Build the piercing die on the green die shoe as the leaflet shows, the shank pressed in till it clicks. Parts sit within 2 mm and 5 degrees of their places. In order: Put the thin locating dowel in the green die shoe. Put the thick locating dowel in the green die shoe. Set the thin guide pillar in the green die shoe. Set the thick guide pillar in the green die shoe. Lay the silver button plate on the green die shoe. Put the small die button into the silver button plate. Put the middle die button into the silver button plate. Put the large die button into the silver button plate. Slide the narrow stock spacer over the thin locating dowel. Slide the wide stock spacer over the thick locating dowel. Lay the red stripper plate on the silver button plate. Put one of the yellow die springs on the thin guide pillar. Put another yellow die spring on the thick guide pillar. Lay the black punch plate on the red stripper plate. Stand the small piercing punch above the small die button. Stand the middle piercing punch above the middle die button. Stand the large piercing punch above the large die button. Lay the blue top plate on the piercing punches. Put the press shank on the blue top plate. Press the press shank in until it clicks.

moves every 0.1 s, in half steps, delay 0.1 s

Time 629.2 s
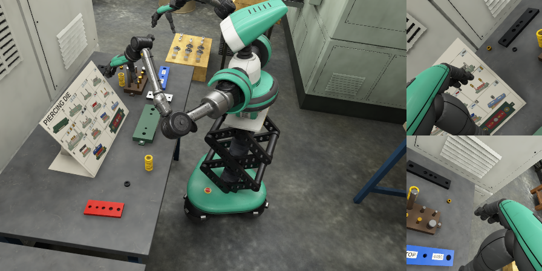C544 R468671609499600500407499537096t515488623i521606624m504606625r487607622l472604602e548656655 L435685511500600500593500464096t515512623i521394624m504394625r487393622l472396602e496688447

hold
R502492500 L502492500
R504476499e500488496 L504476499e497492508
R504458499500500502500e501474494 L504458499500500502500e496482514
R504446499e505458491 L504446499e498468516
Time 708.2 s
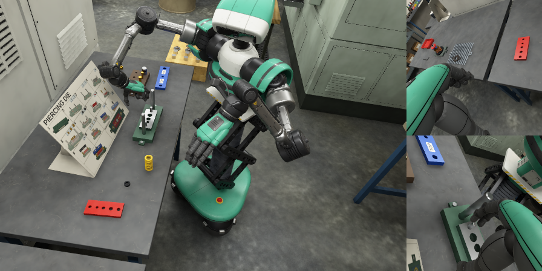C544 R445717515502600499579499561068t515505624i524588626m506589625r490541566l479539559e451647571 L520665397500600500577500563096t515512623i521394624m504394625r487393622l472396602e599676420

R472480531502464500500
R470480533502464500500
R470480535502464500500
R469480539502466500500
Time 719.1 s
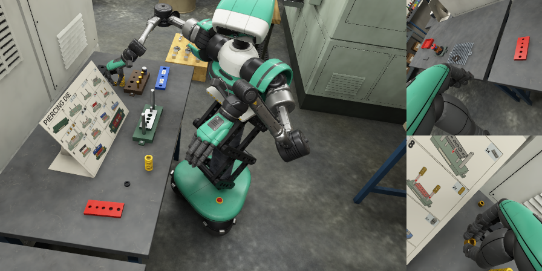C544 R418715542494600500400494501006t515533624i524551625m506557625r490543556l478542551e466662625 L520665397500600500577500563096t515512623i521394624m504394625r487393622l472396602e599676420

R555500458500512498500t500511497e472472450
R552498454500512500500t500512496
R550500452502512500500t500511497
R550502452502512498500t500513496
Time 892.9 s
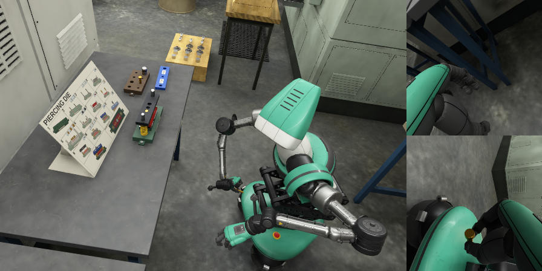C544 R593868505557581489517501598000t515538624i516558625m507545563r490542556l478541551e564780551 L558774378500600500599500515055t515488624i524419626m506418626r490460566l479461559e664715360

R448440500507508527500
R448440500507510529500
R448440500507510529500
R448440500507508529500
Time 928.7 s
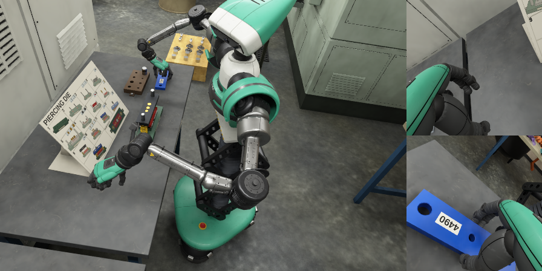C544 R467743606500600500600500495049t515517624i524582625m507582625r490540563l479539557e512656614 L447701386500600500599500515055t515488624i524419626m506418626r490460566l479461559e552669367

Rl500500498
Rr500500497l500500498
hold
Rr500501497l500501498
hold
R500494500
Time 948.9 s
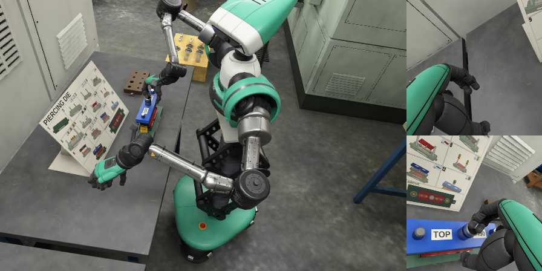C544 R466702502496600501420496560039t515520624i523573624m506574624r490541566l479539560e477627565 L448701386499600500599501515055t515488624i524419626m506418626r490460566l479461559e552669366

R504528502i501503502
R502514502m499502503e501500504
R500498500
R498482500
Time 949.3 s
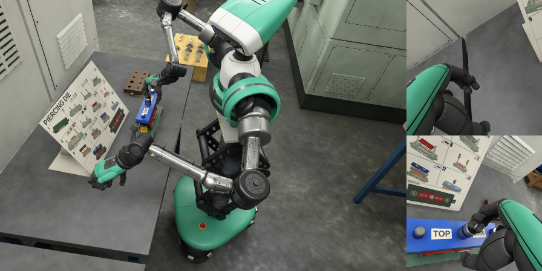C544 R467702502497600501420497560040t515520624i524574626m507575626r490541566l479539560e477626565 L448701386499600500599501515055t515488624i524419626m506418626r490460566l479461559e552669366

R500470502
R502474500i499499499m500500499
Ri499498499m501499498
hold
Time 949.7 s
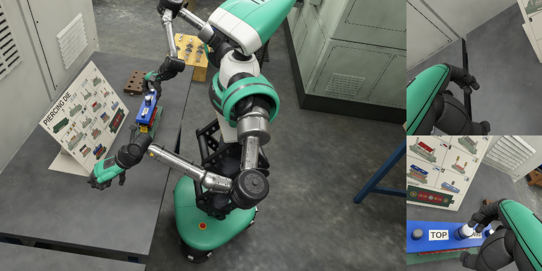C544 R467697502500600500420500560041t515520624i524575626m506575627r490541566l479539560e479624567 L447701386500600500599500515055t515488624i524419626m506418626r490460566l479461559e552668366

R498500500
hold
hold
R502478500t500494500i500506500m500506500e512478501
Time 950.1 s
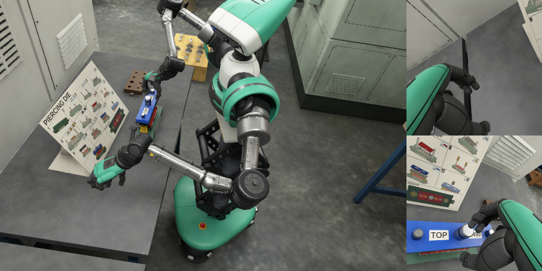C544 R466697502500600500420500560040t515520624i523574625m507575625r490541566l479539560e479624567 L447701386500600500599500515055t515488624i524419626m506418626r490460566l479461559e552668366

R506456501t500488500i500511500m500511500e524456503
R524448505t500486500i500514500m500514500e525460507
R545450508e530456506
R561460512e536450502
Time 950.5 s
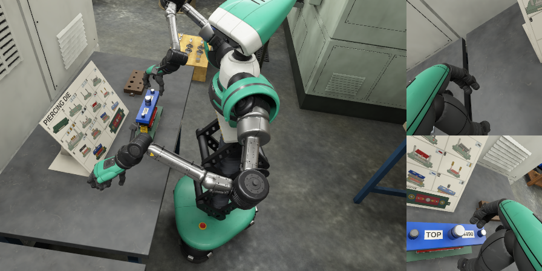C544 R470689503500600500420500560063t515508624i524586625m507587625r490541566l479539560e483617568 L447701386500600500599500515055t515488624i524419626m506418626r490460566l479461559e552668366

R567470512t500498500e530460500
R555480511
R537488507
R520494504
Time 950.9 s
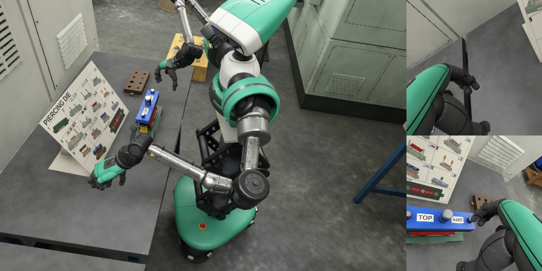C544 R482683505499600500420500560070t515504624i523589625m507589625r490541566l479539560e489609569 L448701386500600500599500515055t515488624i524419626m506418626r490460566l479461559e552669366

hold
R500500500
hold
hold
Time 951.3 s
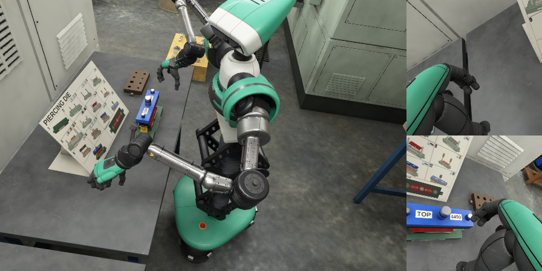C544 R484682505500600500420500560070t515504624i523589625m507589625r490541566l479539560e489609569 L447701386500600500599500515055t515488624i524419626m506418626r490460566l479461559e552669366

hold
hold
hold
hold
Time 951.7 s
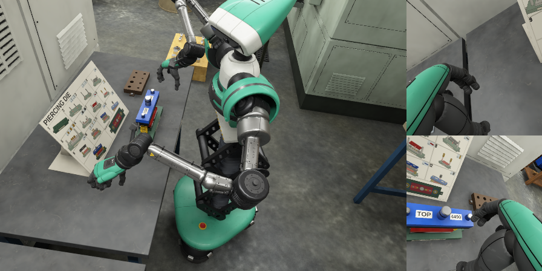C544 R484682505500600500420500560070t515504624i523589625m507589625r490541566l479539560e489609568 L447701386500600500599500515055t515488624i524419626m506418626r490460566l479461559e552669366

hold
hold
hold
hold
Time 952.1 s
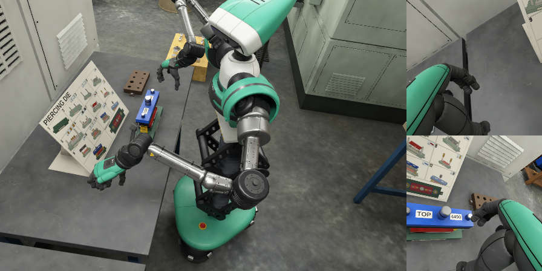C544 R484682505500600500420500560070t515504624i523589625m507589625r490541566l479539560e489609568 L447701386500600500599500515055t515488624i524419626m506418626r490460566l479461559e552669366

done
